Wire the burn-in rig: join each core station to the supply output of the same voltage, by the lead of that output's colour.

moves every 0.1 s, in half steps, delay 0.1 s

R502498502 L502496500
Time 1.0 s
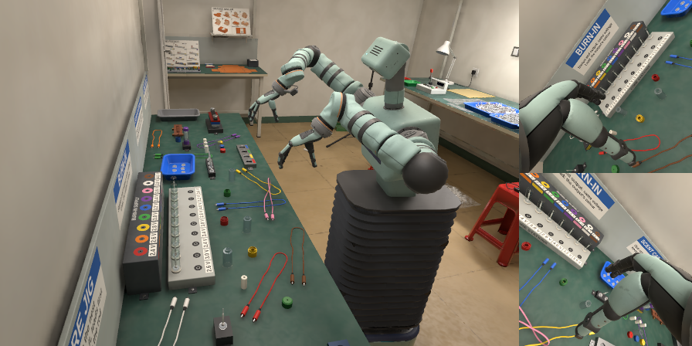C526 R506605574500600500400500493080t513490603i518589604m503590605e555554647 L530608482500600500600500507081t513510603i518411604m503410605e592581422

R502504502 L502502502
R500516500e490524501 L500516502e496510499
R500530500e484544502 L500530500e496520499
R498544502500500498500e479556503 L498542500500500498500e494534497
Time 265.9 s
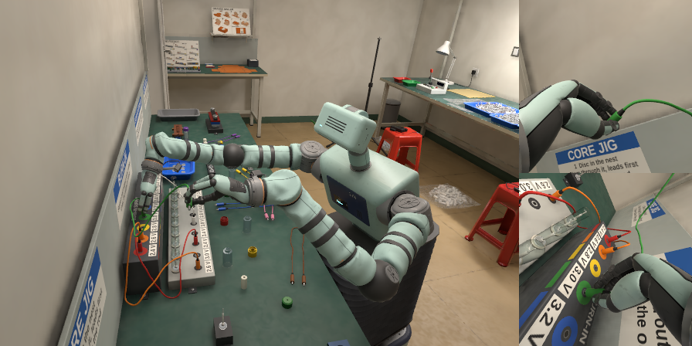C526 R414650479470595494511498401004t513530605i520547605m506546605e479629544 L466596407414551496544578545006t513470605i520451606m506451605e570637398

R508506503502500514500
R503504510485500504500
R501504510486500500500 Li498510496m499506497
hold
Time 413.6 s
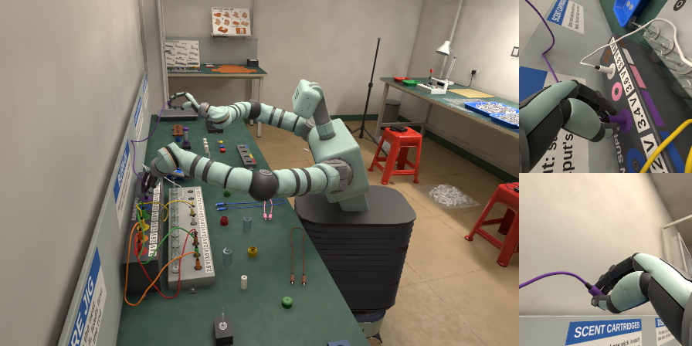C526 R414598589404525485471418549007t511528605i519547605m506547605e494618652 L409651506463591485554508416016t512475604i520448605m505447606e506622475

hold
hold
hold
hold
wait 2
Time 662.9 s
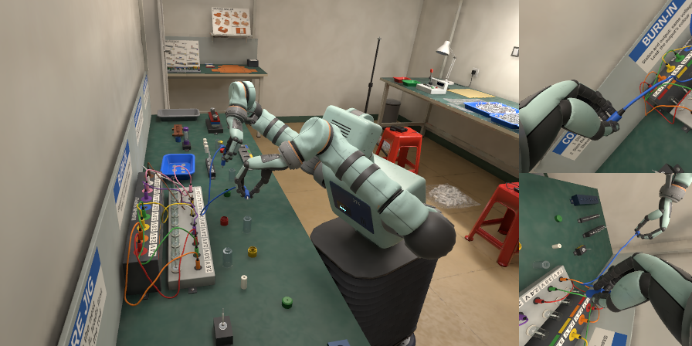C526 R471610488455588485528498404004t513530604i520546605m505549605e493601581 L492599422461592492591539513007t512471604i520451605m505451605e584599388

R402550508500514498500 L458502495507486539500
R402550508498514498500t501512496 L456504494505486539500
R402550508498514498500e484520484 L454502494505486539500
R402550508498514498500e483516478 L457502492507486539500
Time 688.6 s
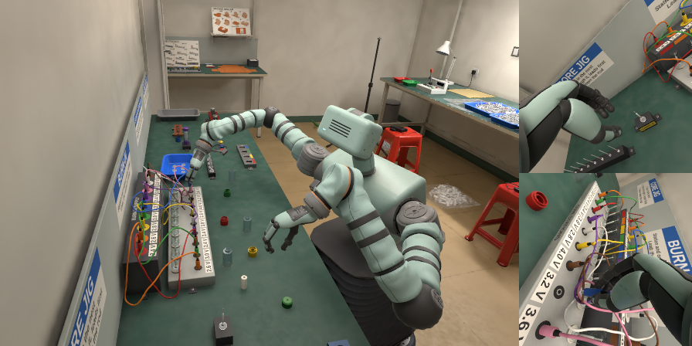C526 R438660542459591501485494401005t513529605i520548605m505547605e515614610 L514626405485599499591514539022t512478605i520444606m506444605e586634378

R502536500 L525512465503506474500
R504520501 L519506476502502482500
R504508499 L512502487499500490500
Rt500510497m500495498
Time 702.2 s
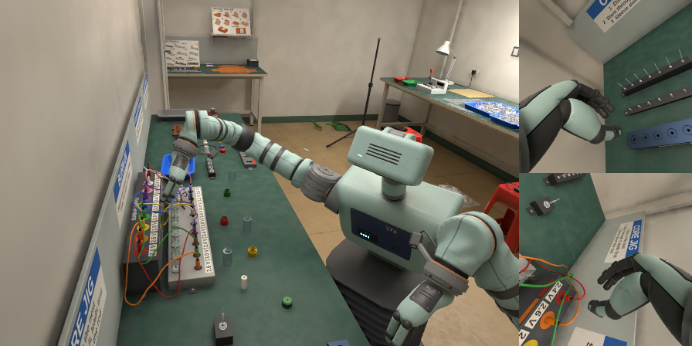C526 R438617443452588498504500400026t513519604i520558605m505559605e486606527 L563623349500600500578500562022t512478605i520444606m506444605e636626349

R458520466 L504482501
R472548484499502504500 L502480502
R482566498 L502480502
R486570502 L502482502
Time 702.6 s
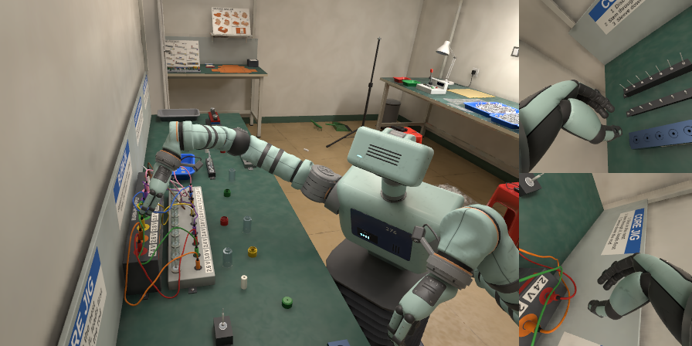C526 R431627438450587499502500400026t513519604i520558605m505559605e484609523 L563620349500600500578500562022t512478605i520444606m506444605e636623349

R488564500 L504484502
R492548501 L502486500
R496530501 L502490500
R500512502
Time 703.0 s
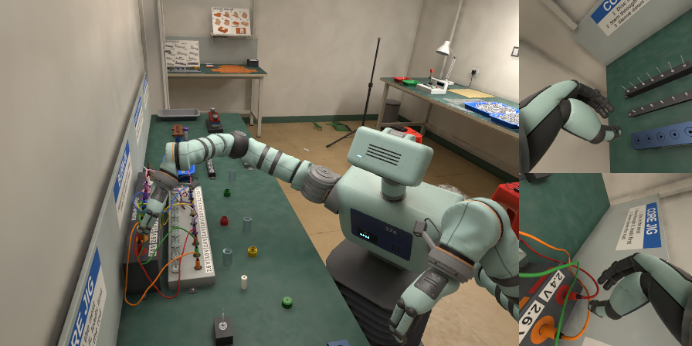C526 R428638438450586499502500400026t513519604i520558605m505559605e483611525 L563618349500600500578500562022t512478605i520444606m506444605e636622350

hold
hold
hold
R496508499
R490520501
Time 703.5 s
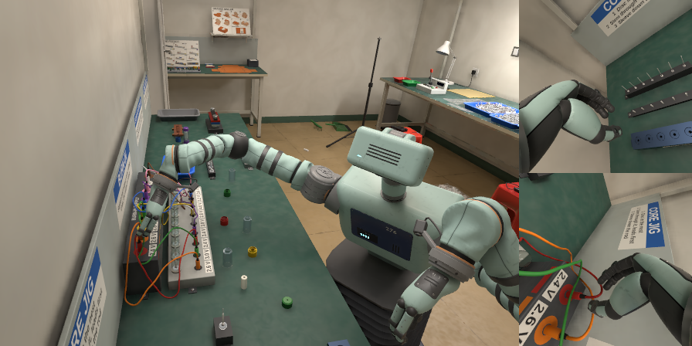C526 R428639438450586499502500400026t513519604i520558605m505559605e483612525 L563618349500600500578500562022t512478605i520444606m506444605e636622350

R486524500
R488524500t500502500i500499500m500497500
R490520501t500501500i500501500m500499500
R492516503t500505499i500498500m500497499
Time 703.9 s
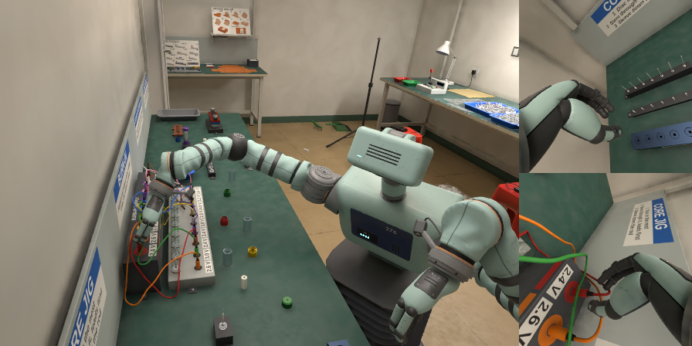C526 R425645438450587499502500400025t513520604i520558605m505558605e482614524 L563618349500600500578500562022t512478605i520444606m506444605e636622350

R498508502t500503500i500497500m500498500
Rt500502500i500499500m500498500
R502496500t500499501i500500501
Rt500501500i500500501
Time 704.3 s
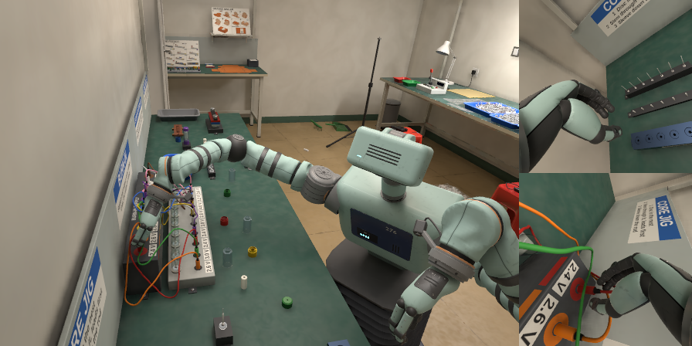C526 R424647438450586499502500400021t513523604i520557606m505555605e482614524 L563618349500600500578500562022t512478605i520444606m506444605e636622350

Rt500505499i500497499m500497499
Rt500504500i500495499m500495500
Ri500495500
Rt500502501m500496501
Rt500503500i500496500m500495500
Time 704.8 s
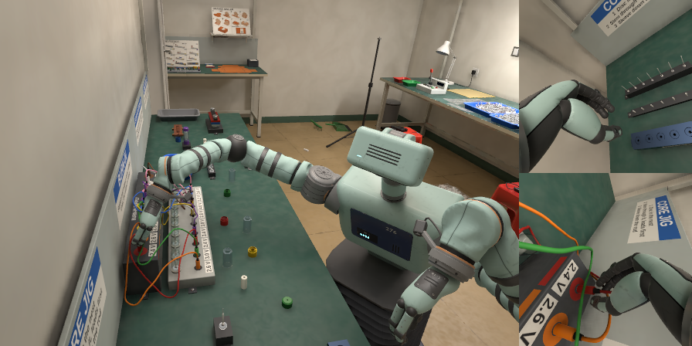C526 R424647438450586499502500400012t513527604i520552605m505551605e482614524 L563618349500600500578500562022t512478605i520444606m506444605e636622350

Rt500504500i500495500m500495500
Rt500505500i500495500m500494500
Rm500495500
Rt500504500i500501500m500494500
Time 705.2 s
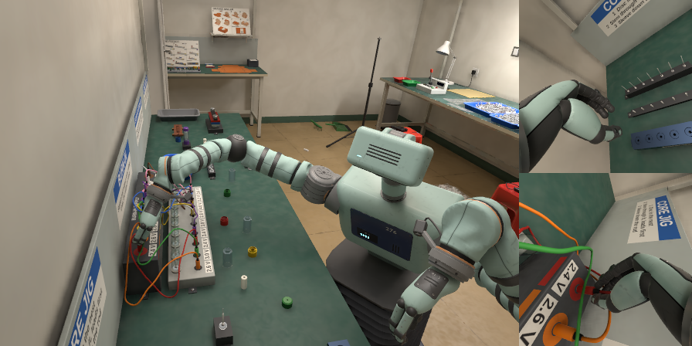C526 R424647438450586499502500400003t513531605i520548606m506545606e482614524 L563618349500600500578500562022t512478605i520444606m506444605e636622350

Rt499500500m500494500
Rt500503499i500496499m500499499
Rt500508498i499493499m499498498
hold
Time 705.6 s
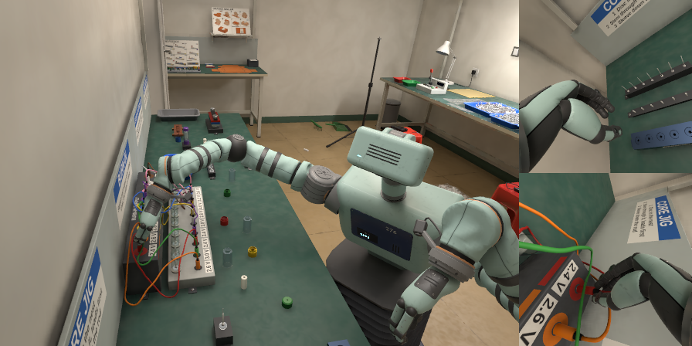C526 R424647438450586499502500400000t513532605i520548606m506540605e482614524 L563618349500600500578500562022t512478605i520444606m506444605e636622350

Rt501508497i499494498
R502502502t501509497i499493498m500497499
R500506502
Rt501508498i499494498
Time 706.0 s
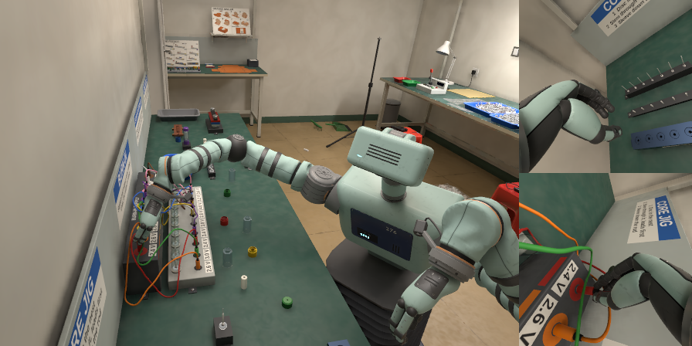C526 R424647438450586499502500400000t512533604i521547606m505540605e482614524 L563618349500600500578500562022t512478605i520444606m506444605e636622350

hold
Rt501509497
Rt501511497i498493498m500497499
R499506504t502512496m500497498
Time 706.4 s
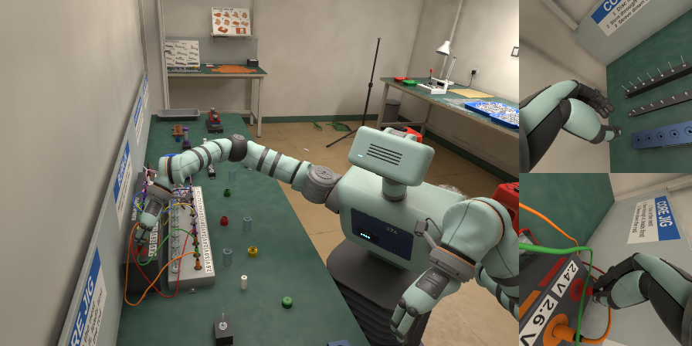C526 R424647438450586499502499400000t512533605i521546606m505539605e482614524 L563618349500600500578500562022t512478605i520444606m506444605e636622350

R499508506t502513496i498492497m499496498
R497512508
R495516507i498492497
R495518505
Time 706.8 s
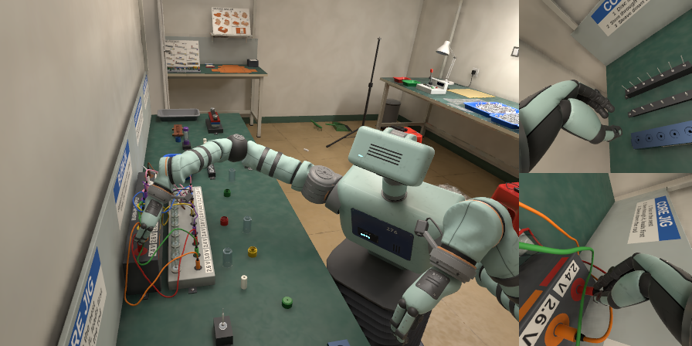C526 R424648438450586498502499400000t511533605i520546606m505538604e482614524 L563618349500600500578500562022t512478605i520444606m506444605e636622350

R491520507
R487524506
R489526505
R494526503
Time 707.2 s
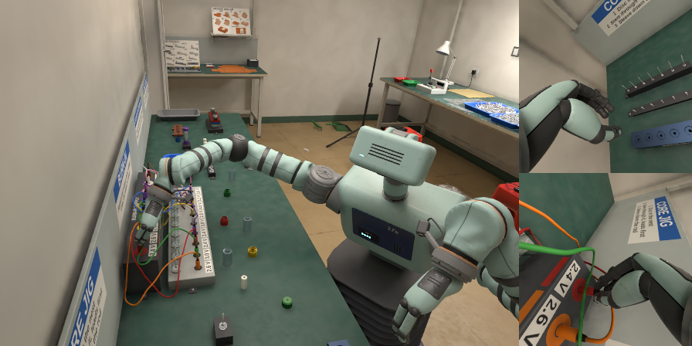C526 R424648438449586498502498400000t511533605i520546606m504537604e482615524 L564618349500600500578500562022t512478605i520444606m506444605e635622350

R495528507
R496528512
R492530515
R488532517
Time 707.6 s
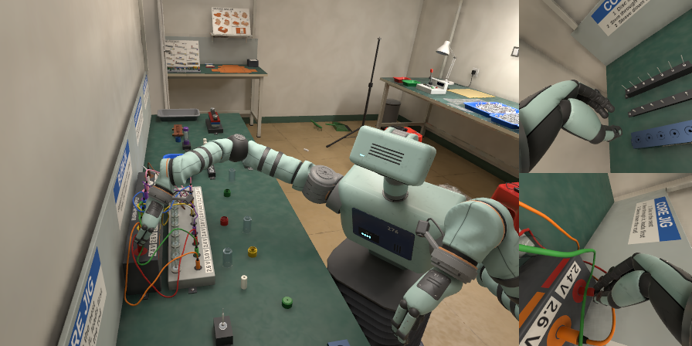C526 R424648438449586497502498400000t511533605i519545606m504538604e482615524 L563618349500600500578500562022t512478605i520444606m506444605e635622350

R486532514
R485532510
R487532508
hold
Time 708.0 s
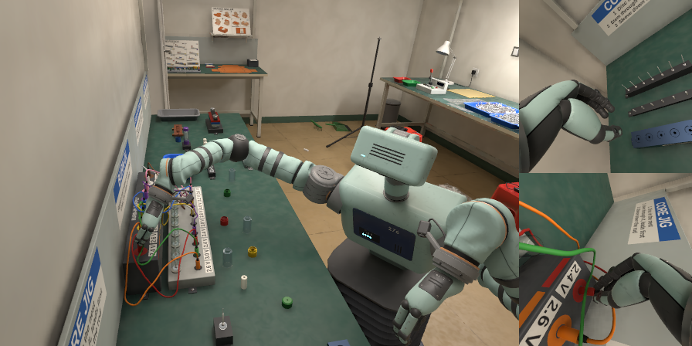C526 R424648438449586497502498400000t511533605i520546606m504538604e482615524 L564618349500600500578500562022t512478605i520444606m506444605e635622350

R489532511
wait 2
R491522509
R491514509
R493506507
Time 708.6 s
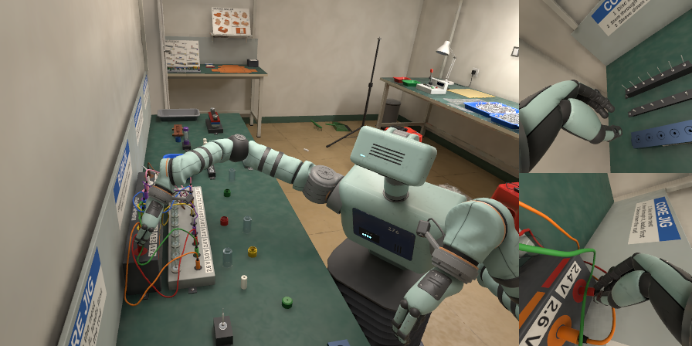C526 R424648438450586498502498400000t511533605i520546606m504538604e482615524 L563618349500600500578500562022t512478605i520444606m506444605e635622350

R495498505
R497494506
R499490504
R501490504
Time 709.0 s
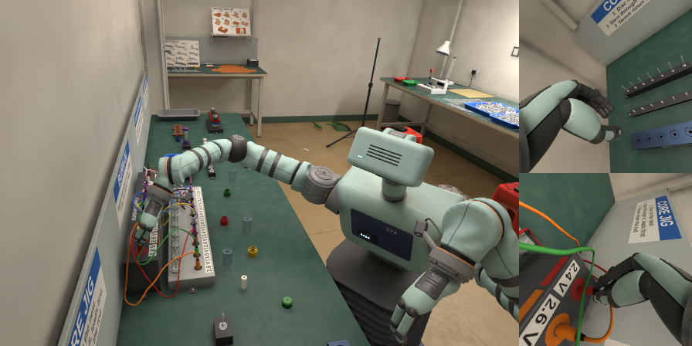C526 R424647438450587499502500400000t513534605i520547606m504537604e482614524 L563618349500600500578500562022t512478605i520444606m506444605e636622350

hold
hold
hold
hold
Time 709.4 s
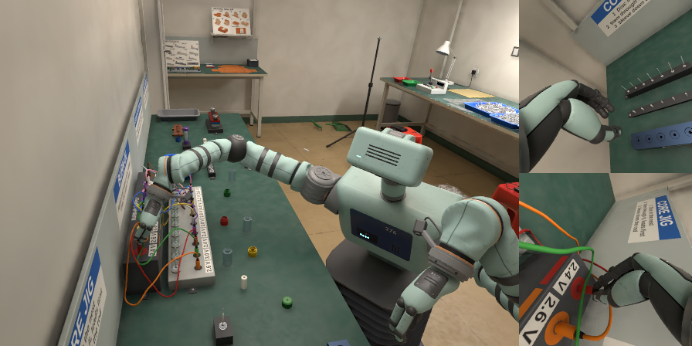C526 R424647439450587499502500400000t513534605i521547607m504537604e482614524 L563617349500600500578500562022t512478605i520444606m506444605e636621350

Rt500506497i499495498m501503500
Rt500495499i500504499m501513501
Rt500487500i501510499m501518501
Rt499485500i499511499m500519501
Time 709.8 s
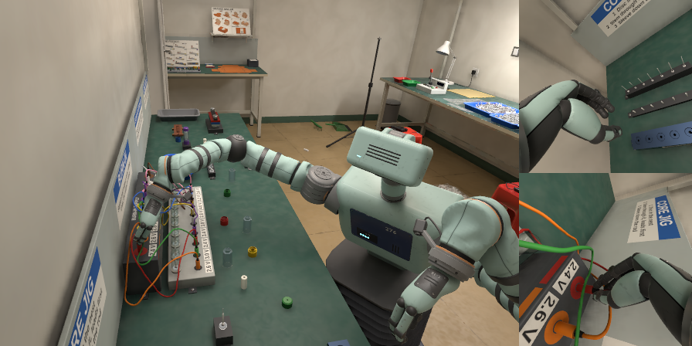C526 R424647439450586499502500400002t513533604i521550606m505544604e482614524 L563617349500600500578500562022t512478605i520444606m506444605e636621350

Rt499490500i499509499m500515500
Ri499504500m500511500
Ri499500500
Rt500499500
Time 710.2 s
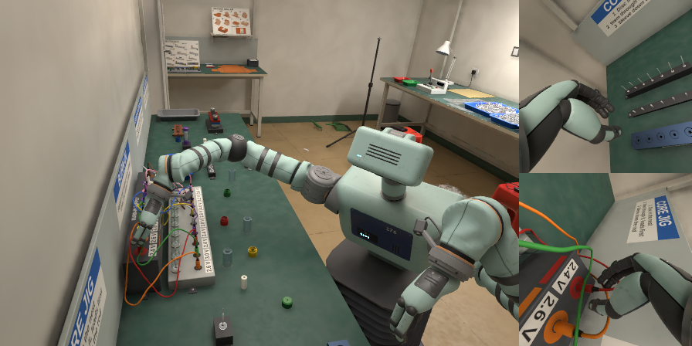C526 R424647439450586499502500400028t512521604i520560605m505562605e482614524 L563617349500600500578500562022t512478605i520444606m506444605e636622350

Ri500499500m500501500
Rm500499500
R504494501
R506488499m500498500
R514474500m500498500e501490494
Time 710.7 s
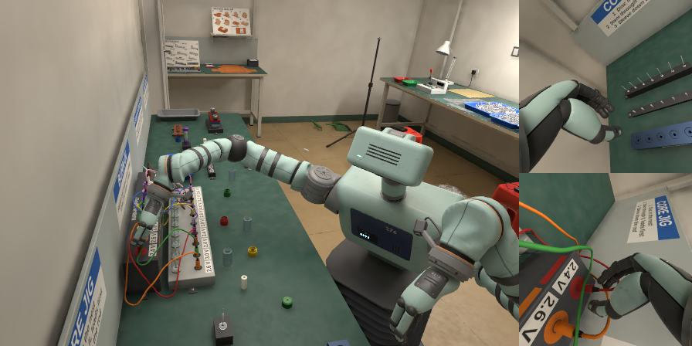C526 R424646439450586499502500400028t512520604i520559605m506562605e482614524 L563617349500600500578500562022t512478605i520444606m506444605e636622350

R522460501m499498500e502484496
R532440504m499498501
R542424505m500498501
R552412507
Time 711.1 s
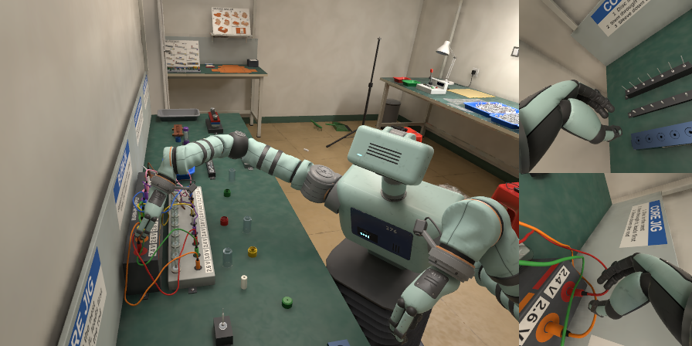C526 R429636439450586499502500400026t512520604i520559605m505560605e484610526 L563617349500600500578500562022t512478605i520444606m506444605e636621350

R558402507
R559398510
R555406509
R541428507
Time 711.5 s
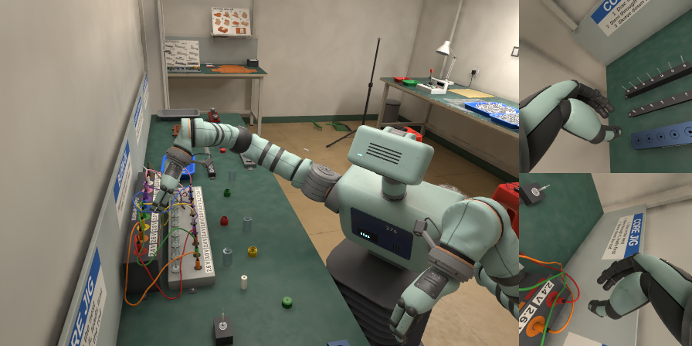C526 R441615441450586499502500400026t512520604i520559605m505558606e486606526 L563618349500600500578500562022t512478605i520444606m506444605e636621350

R528452504
R514476502
hold
hold
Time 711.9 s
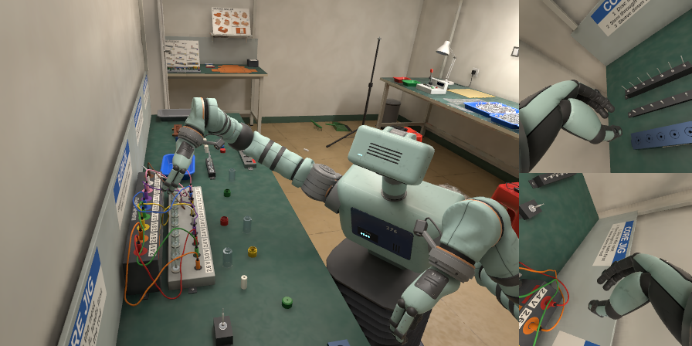C526 R446607441450586499502500400026t512520604i520559605m505558606e486604525 L563618349500600500578500562022t512478605i520444606m506444605e636622350

hold
R514496504t500494500i500506500m500506499 Lt500504500i500495500m500495500
R526494505t500489500i500511500m500512499 Lt500510500i500490500m500490500
R543490510t500484500i500516500m500516500 Lt500515500i500485500m500485500
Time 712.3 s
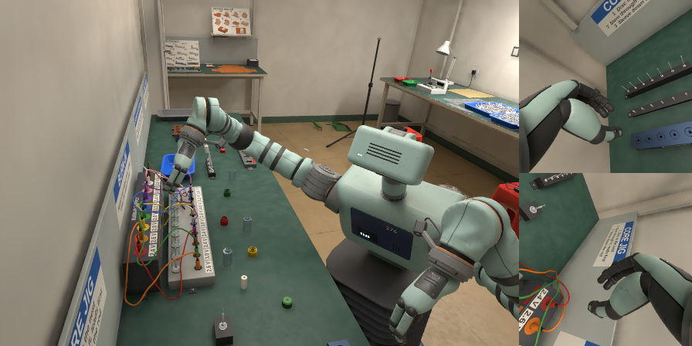C526 R448607442450586499502500400036t512515604i520564606m505564605e487604526 L563618349500600500578500562030t512482605i520439606m506439605e636622350

R559488514t500482500i500517500m500517500 Lt500517500i500483500m500483500
R566488517t500482500i500517500m500517500 Lt500518500i500482500m500482500
R568488517t501485499m500515500 Lt501518498i500483499m500482500
R568486517i500508499 Li500488498
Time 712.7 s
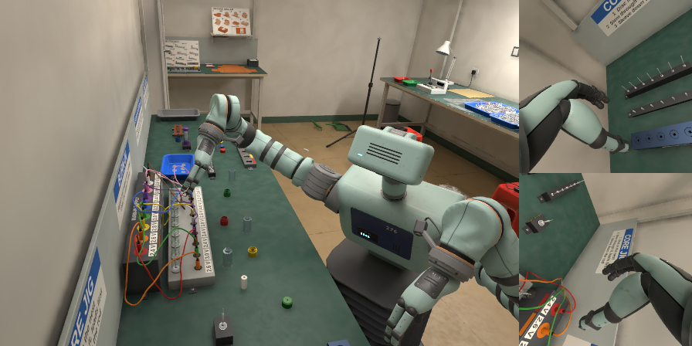C526 R462605445449586499502500400080t512493604i520586605m505585606e488604531 L563617349500600500578500562075t512504605i520416606m506417606e636621350

R571486515 Lt500507498
R569488515
R563488514t500499500
R547490512
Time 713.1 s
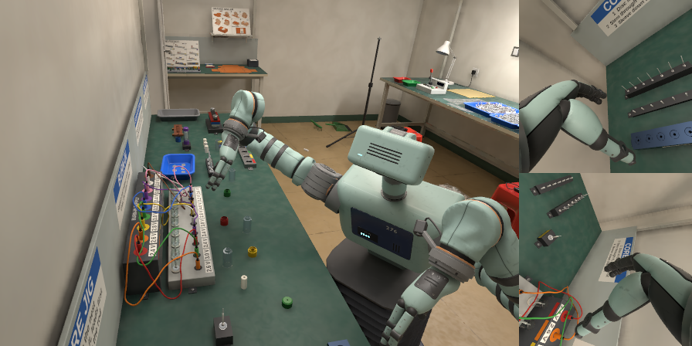C526 R476603448449586499502500400080t513489603i520589604m505590606e490603533 L563618349500600500578500562081t512510603i520411604m506411605e636622350

R529492508
R516496504
hold
hold
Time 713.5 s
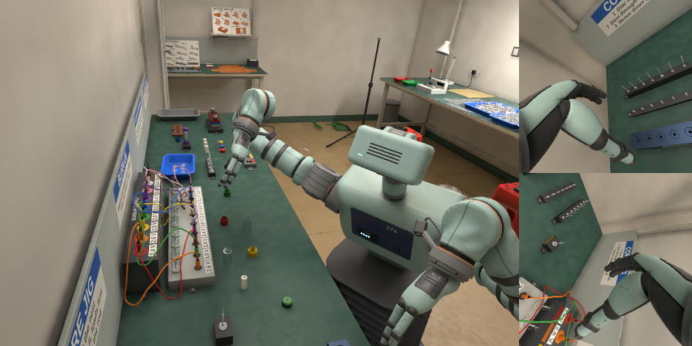C526 R480602449450586499502500400080t513489603i520589604m505590606e490602533 L563618349500600500578500562081t512510603i520410604m506411605e636622350

hold
hold
hold
hold
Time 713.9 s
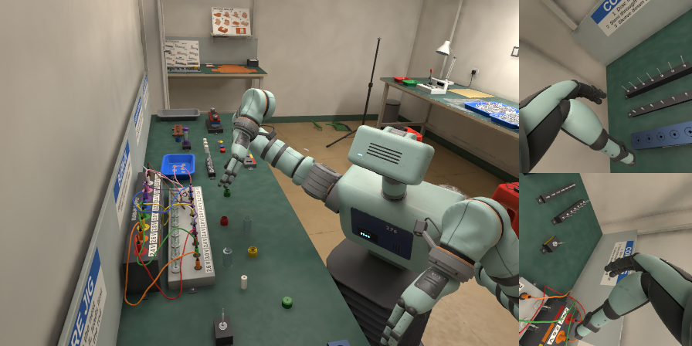C526 R480602449450586499502500400080t513489603i520589604m505590606e490602533 L563618349500600500578500562081t512510603i520410604m506411605e636622350

hold
hold
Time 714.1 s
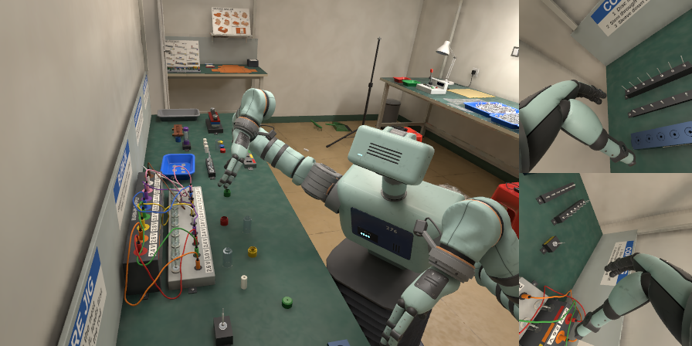C526 R480602449450586499502500400080t513489603i520589604m505590606e490602533 L563618349500600500578500562081t512510603i520410604m506411605e636622350

hold
hold
hold
hold
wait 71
done
